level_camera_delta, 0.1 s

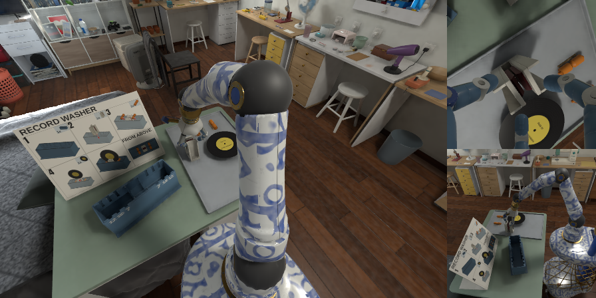R -139 569 571, -16 94 30, 53 -17 83, 60, tips 0 -39 147, 32 19 146, -32 19 146. Base. Camera 704, 0 75 66, 100 0 0

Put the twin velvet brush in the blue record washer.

R498519504498500499506t500498500i503502500m497502500 B500500500
